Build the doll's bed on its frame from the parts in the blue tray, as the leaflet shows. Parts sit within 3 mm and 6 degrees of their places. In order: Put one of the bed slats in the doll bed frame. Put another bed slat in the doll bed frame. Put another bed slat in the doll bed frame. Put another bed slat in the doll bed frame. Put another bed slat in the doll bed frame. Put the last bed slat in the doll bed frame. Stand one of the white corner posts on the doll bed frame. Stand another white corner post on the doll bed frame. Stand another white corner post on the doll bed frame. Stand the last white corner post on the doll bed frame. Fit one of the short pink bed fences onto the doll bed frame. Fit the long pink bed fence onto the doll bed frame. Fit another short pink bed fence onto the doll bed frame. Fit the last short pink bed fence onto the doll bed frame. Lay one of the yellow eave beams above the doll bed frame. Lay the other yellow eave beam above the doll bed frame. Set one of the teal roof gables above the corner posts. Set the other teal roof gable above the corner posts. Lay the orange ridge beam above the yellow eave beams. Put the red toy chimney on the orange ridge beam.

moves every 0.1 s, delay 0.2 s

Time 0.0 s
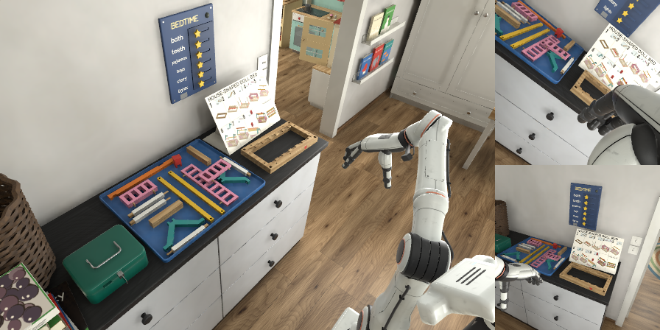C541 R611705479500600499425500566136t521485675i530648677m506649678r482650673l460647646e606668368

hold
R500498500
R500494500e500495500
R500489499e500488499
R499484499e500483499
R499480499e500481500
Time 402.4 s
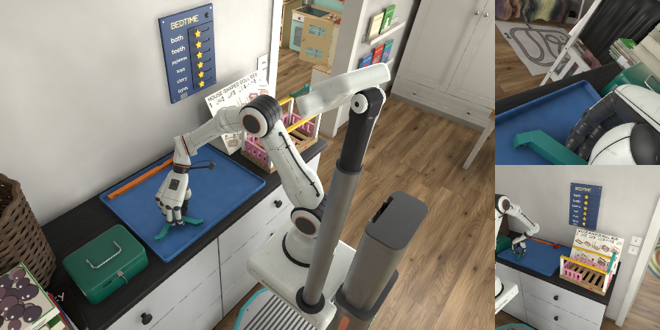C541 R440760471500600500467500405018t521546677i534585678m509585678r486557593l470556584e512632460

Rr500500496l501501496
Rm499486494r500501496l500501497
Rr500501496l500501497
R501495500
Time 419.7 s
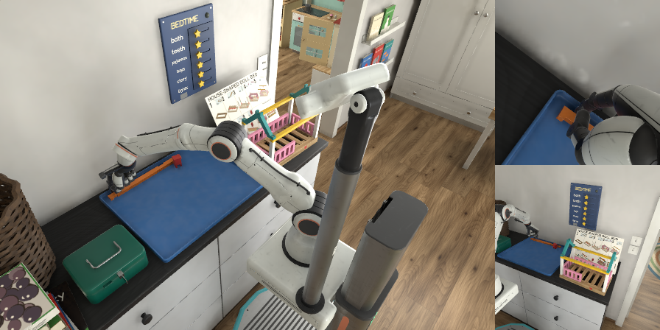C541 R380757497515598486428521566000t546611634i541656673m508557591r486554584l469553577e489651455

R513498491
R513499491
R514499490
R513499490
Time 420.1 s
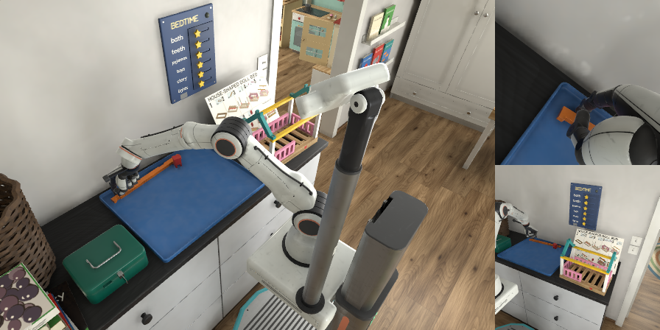C541 R385757493515598486428520566000t546611634i541657672m508557591r486554584l469553577e492646453

R513499490
R513499491
R511499493
R506499496
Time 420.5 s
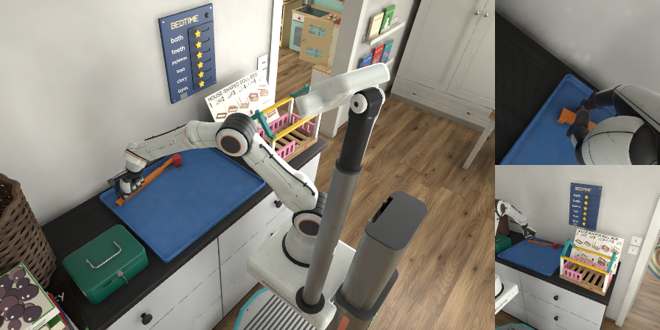C541 R390757489515598486428520566000t546611634i541657672m508557591r486554584l469553577e496641450

hold
hold
hold
R501488501
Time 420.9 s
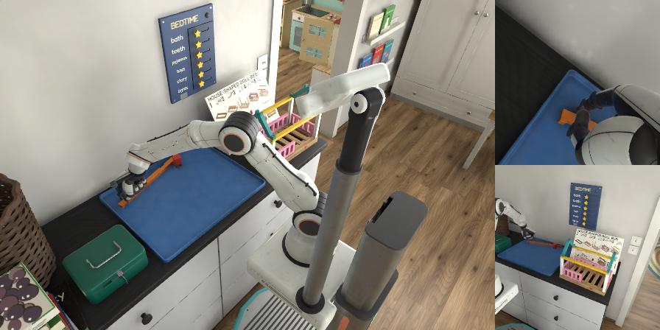C541 R392757487515598486428521566000t546611634i541657672m508557591r486554584l469553577e497639449

R500479501
R500476502
R501483501
R501490501
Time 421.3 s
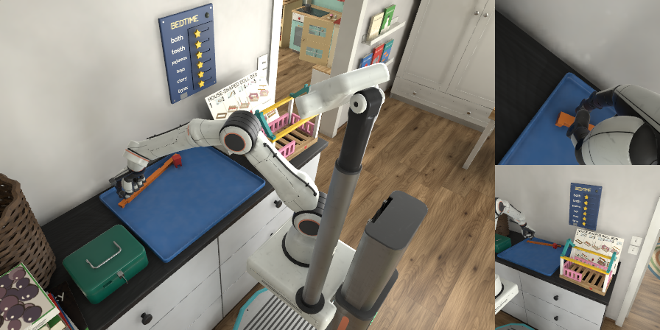C541 R392752487515598486428521566000t546611634i541657672m508557591r486554584l469553577e499638449

R501496500
hold
hold
hold
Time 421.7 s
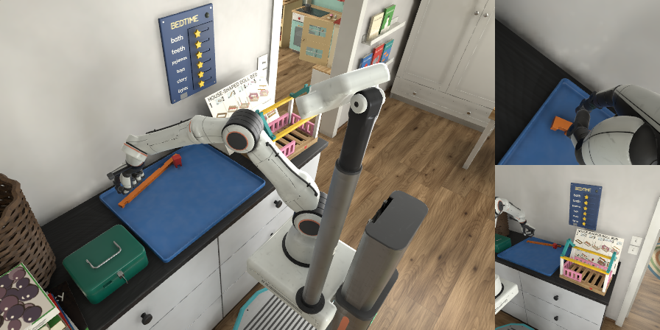C541 R392748488515598486428521566000t546611634i541657672m508557591r486554584l469553577e500637449

Rt500491511i499498501m500498506
Rt496464533i496496503m500501536r500500502l501501501
Rt487412544i494494504m500536573r500501505l501501502
Rt483401529i494490504m501583574l502500502
Rt482426508i496495502r500503507l501501505
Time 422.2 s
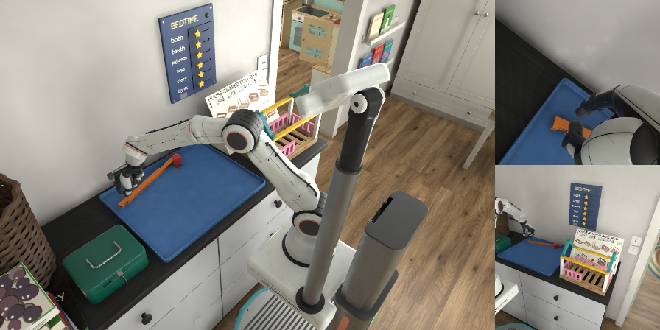C541 R392748488516598486428521566000t544587659i538654674m508555617r486554585l469553578e500637449

Rt487462497m501544510
Rt492481496i500501500m501521500r499502504
Rt497488497i500501500m500514500l500501502
Rt499493498
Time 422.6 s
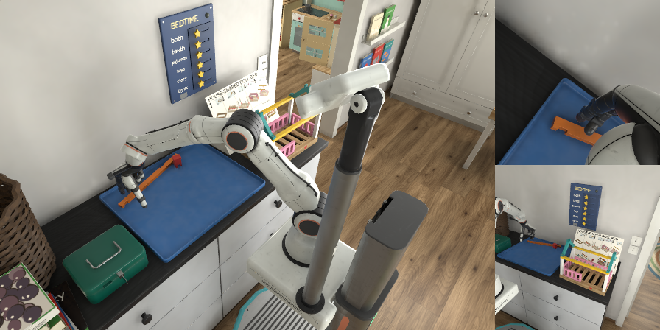C541 R392748488516598486428521566128t523494678i533648677m508638678r486557592l470554583e500637449

hold
R501498502t500506501i500495501m500497499
R502498510500498501500t500511501i500489501m500491499
R504498521501496503500t500512501i500487501m500488500
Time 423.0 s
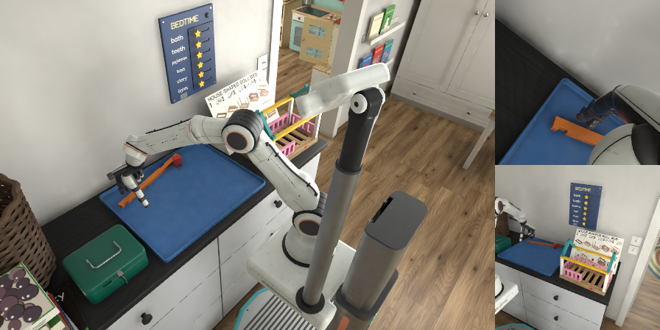C541 R392748488516598486428521566136t522485675i533649677m509649678r486557594l469555584e500637449

R506497533501494504500t500512500i500489500m500487501
R508495543502493505500t499512500i500489500m500487501
R509495549503493506500t499512500i500489500m500488500
R509496553505492507500t500512500i500489500m500488500
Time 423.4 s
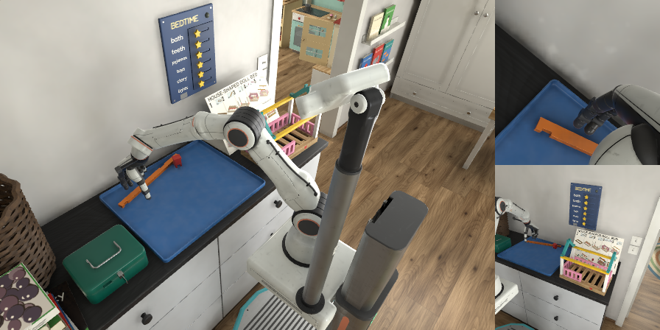C541 R393747498513599488422517561110t522501677i533632678m509634678r486557594l469555584e501637452

R509497550505493507500t500511500i500489500m500488500
R508498545505494507500t500510500i500489500m500488500
R507505536505496506500t500509500i500489500m500488500
R505513525504498504500t500509500i500488500m500487500
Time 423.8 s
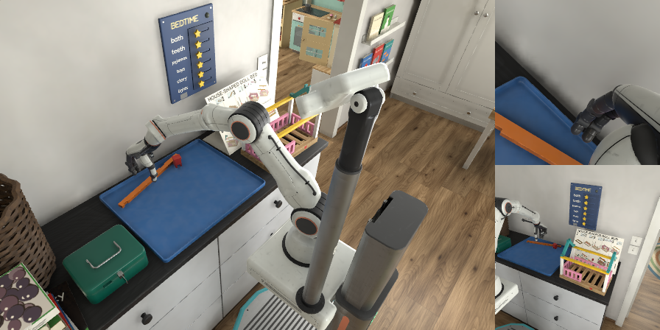C541 R396746520505600495415506552080t521516677i533617678m508618678r486557594l469555584e504638461

R503516511502499502500t500509500i500488500m500487500
R502514504t500509500i500487500m501487500
R502508500t500510500i500489500m501493500
Rt500510500i500494500m500494500
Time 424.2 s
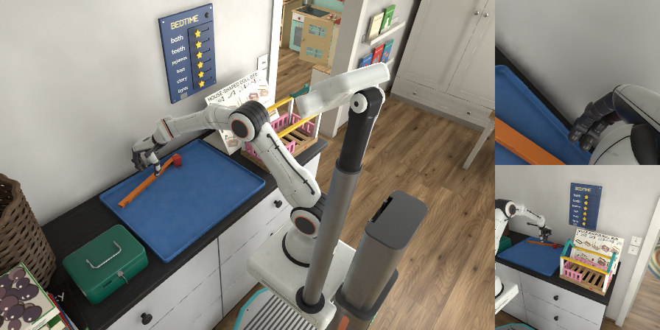C541 R397752530500600500413500549052t521528677i533602678m508601678r486557594l469555584e504641466

Rt500502499i500497499m500497499
Rt501510497i500493498m499492497r500500497l501501498
R501500499t500504500i500499500m500499500r500500501l501500500
R501507499t500506500i500498500m500498500r500500499l501500500
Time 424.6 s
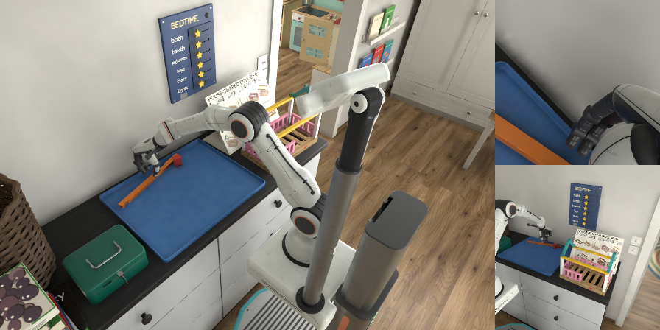C541 R397753530500600500413500549035t521537676i533592678m509593678r486557593l469555584e504641466

R501514498t501511498i499495499m500495499r500501496l500501497
R501517499t500499500i500501500m500501500r500500501l500500501
R501514500t499495501i501504501
R501507500t499493502i501505501r500500503
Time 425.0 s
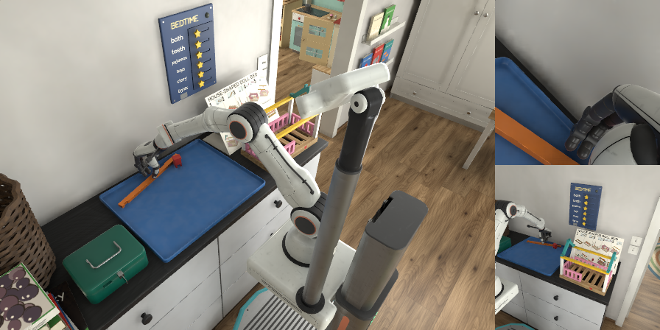C541 R397757529500600500413500549018t522548675i533587677m509587676r486558590l470556582e503642467

Rt500497501m500502501
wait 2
Rt500504500i500498500m500497500
Rt500506500i500495500m500495500
Rm500495500
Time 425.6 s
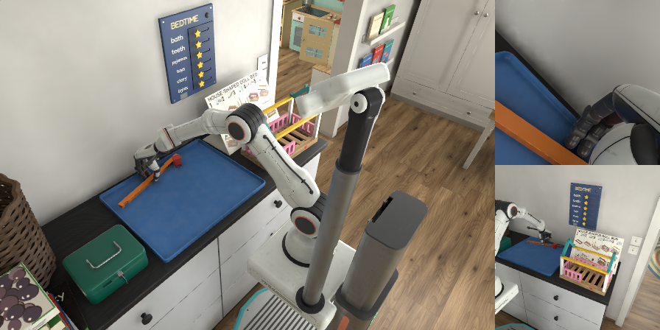C541 R397760529500600500413500549031t521540677i534592678m509592678r486557594l470555585e502644467

Rt500499500i500495500m500495500
Rt500501500i499500500m500499500
Rt501512497i499496499m500495498r500500498l501500498
Rt502525492i498490496m499491495r500500496l501501496
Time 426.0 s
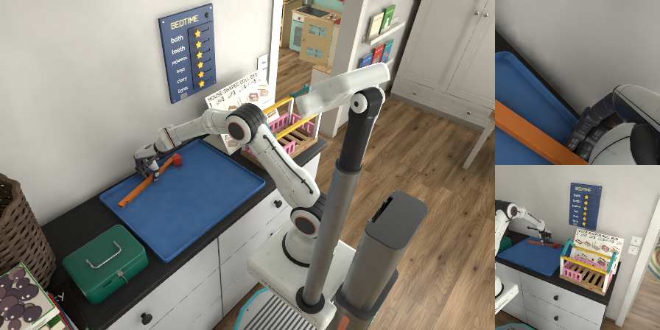C541 R397760529500600500413500549022t521544677i534587678m509587678r486557594l470555585e502644467

Rt503531489i498486495m499486494r500500496
Ri498486495m499486493r500500496l501501496
Ri498485495r500500496l501501496
Rr500501496
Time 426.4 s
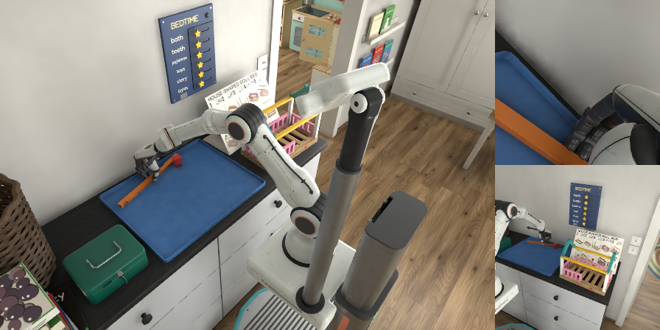C541 R397760529500600500413500549018t521547676i533587678m509587678r486557590l470556581e502644467

Rr500501496l500501497
hold
R501498500r500501496l500501497
R501491500
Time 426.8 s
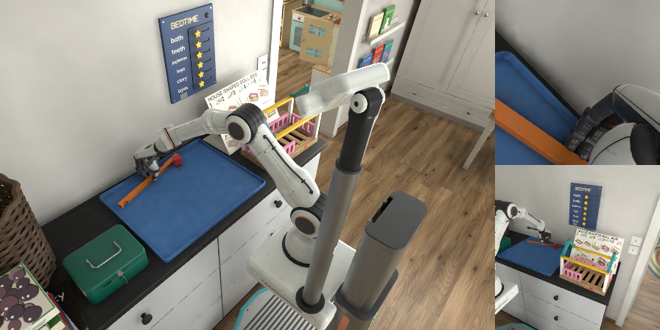C541 R397760529500600500413500549018t521547676i534586678m509586677r486558585l470557577e502644467

R501484500m500486494r499501497l500501497
R501478500
R501477500r499502498
R502481500
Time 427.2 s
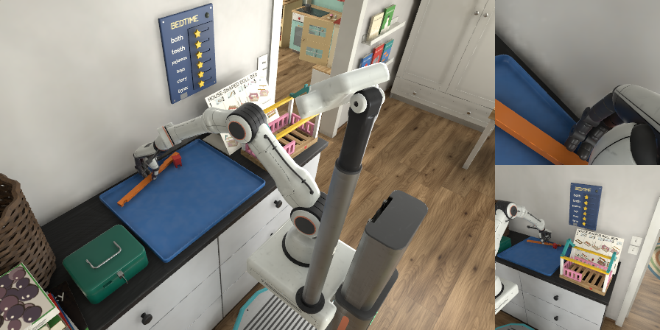C541 R396757529500600500413500549018t521547676i534586678m509586677r486559581l469559574e502643467

R502487500
R501493500
hold
hold
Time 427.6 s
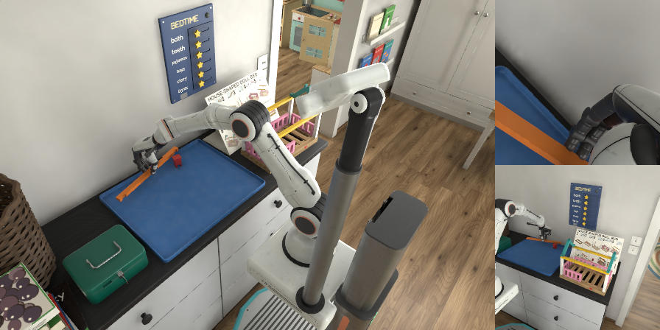C541 R397750530500600500413500549018t521547676i534586678m510586677r485560580l469559572e505640465

hold
R504489500498501500500
R507479502497503500500
R511474505495505500500
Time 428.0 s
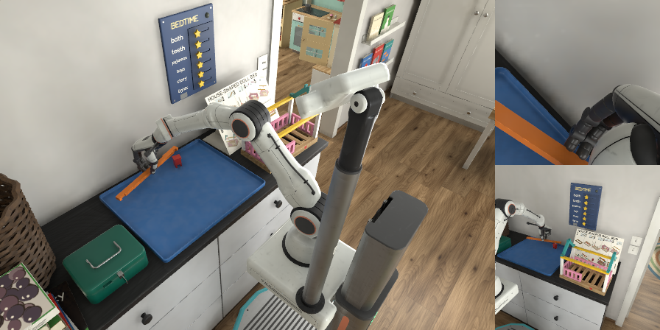C541 R397749529500600500413500549018t521547676i534586678m510586677r485560580l469559572e505640465

R513478505492507500500
R513482506491508500500
R514483506491508500500
R514486505491508500500
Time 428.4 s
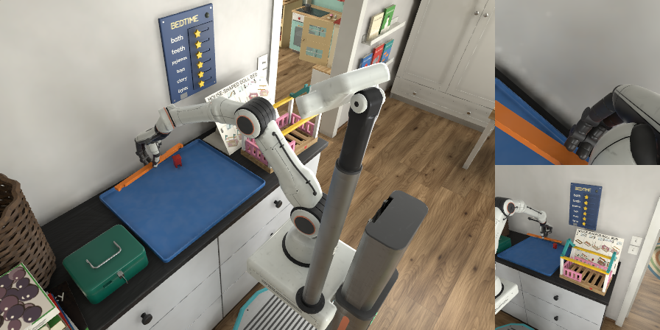C541 R401740531499600490418505556018t521547676i534586678m510586677r485560580l469559572e508637465

R514488505491509500500
R513489504491509500500
R512489503492508500500
R512490503492508500500
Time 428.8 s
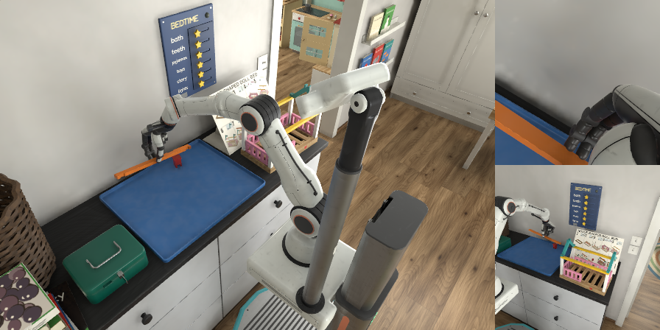C541 R406734532497597477426513566018t521547676i534586678m510586677r485560580l469559572e512635466

R513492503491508500500
R514493503490508501500
R513492502490508501500
R514492502490509500500
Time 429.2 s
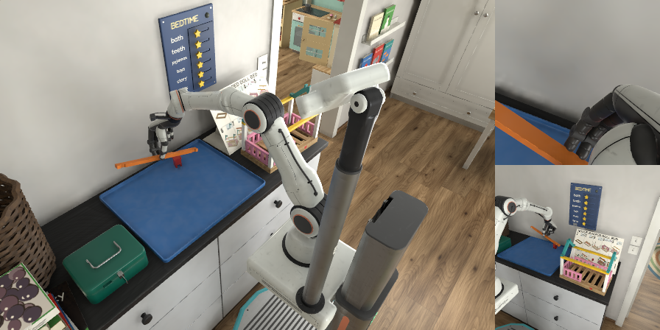C541 R411730533493594465434522572018t521547676i534586678m510586677r485560580l469559572e514634468

R516491503488511500500
R521489503484514501500
R525487503480517501500
R527487503478518501500
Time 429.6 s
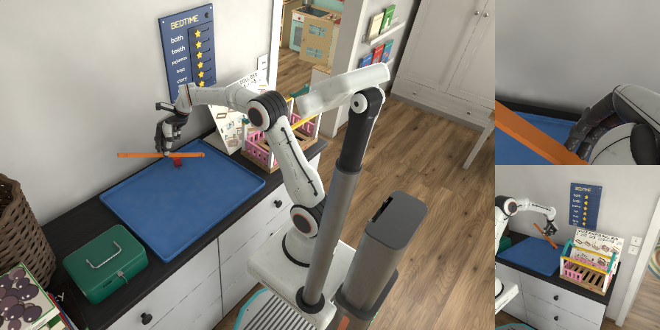C541 R417727533485586452446534577018t521547676i534586678m510586677r485560580l469559572e517633469

R528487503477518501500
R528487502476518501500
R528486502476519501500
R527486502477518501500
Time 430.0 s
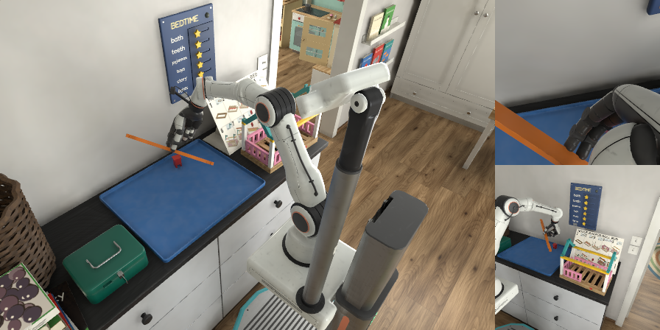C541 R427720534467566433467558574018t521547676i534586678m510586677r485560580l469559572e523632472

R528485501476517501500
R529484501475517500500
R528484501476517500500
R528484501476517500500
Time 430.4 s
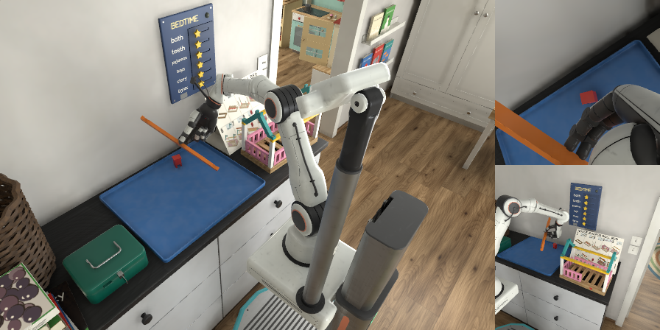C541 R438713534445540427485581556018t521547676i534586678m510586677r485560580l469559572e530631475

R529484501476516500500
R530483502475516500500
R528482502476515500500
R528482501475515500500
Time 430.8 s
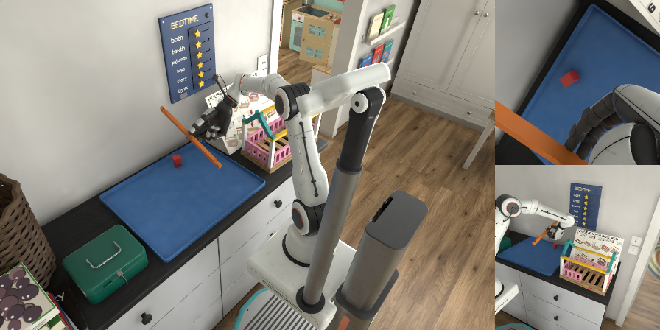C541 R449704535425515435496597526018t521547676i534586678m510586677r485560580l469559572e537629475

R528483501475515501500
R528483503475515501500
R528483503475514501500
R527483503474514501500
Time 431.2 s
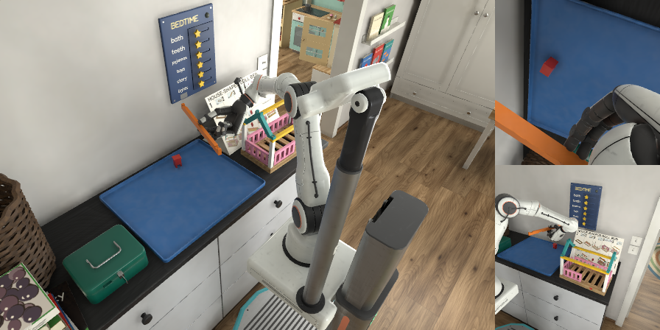C541 R460696538411493455498599489018t521547676i534586678m510586677r485560580l469559572e544627474

R527483504474514501500
R526484505474514502500t504530489m498486494r500501499
R525485505474513503500
R524486506474512503500
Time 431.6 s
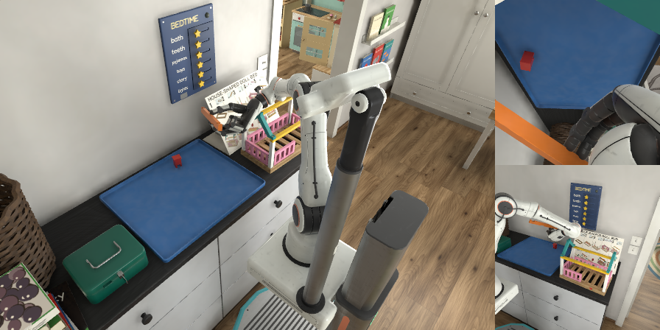C541 R471688541404480482491588453018t522547676i534586678m510586677r485560580l469559572e550625472

R525486508473512504500
R525487508473512505500
R524487509473511505500
R523488510474510506500
